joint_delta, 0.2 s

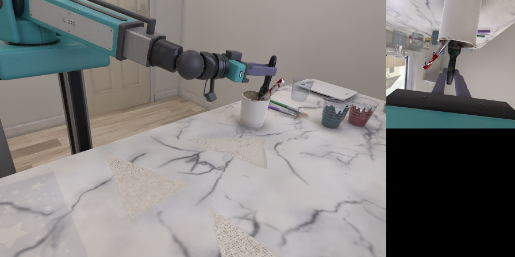R joints -25 79 59 91 -49 -100, 639 492 178, 27 96 -11, -96 27 0, 23. Torso joints 701. Camera 1081 -229 394, -64 61 -47, 66 75 7

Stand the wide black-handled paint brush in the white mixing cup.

R499487503498502490477
